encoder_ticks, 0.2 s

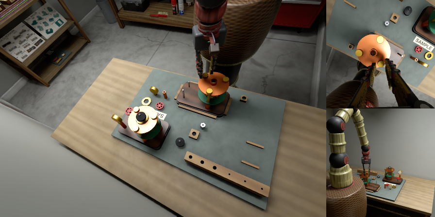R joints -23 2 45 110 -1 23 152, 405 159 194, 1 0 -100, 78 -62 1, 29. Torso joints 401. Base. Camera 753 421 668, -22 -47 -85, -72 67 -19
1784,2073,2558,3299,2040,2304,3779,29,401,0,0,2048

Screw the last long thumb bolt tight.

1762,2067,2551,3302,2039,2316,3717,29,401,0,0,2048
